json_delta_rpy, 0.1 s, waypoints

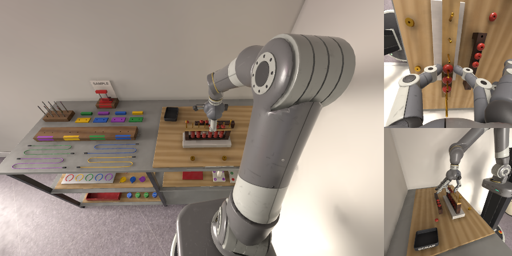R 544 -44 160, 6 -1 -100, 99 -14 6, 25, tips 0 -25 176, 30 124 157, 0 23 178, -30 122 160. Base. Camera 17 145 773, 65 -10 -76, -15 -99 0

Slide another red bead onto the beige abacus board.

{"arm": {"position": {"x": 0.2, "y": 0.0, "z": 0.4}, "rotation": {"roll": 0.1, "pitch": -0.1, "yaw": 0.3}, "grip": 0.14, "thumb": {"thumb_x": 0.0, "thumb_y": 1.9, "thumb_z": -0.5}, "index": {"index_x": 0.0, "index_y": 0.3, "index_z": -0.2}, "middle": {"middle_x": 0.0, "middle_y": -2.7, "middle_z": -0.1}, "ring": {"ring_x": 0.0, "ring_y": 3.0, "ring_z": -2.3}}}
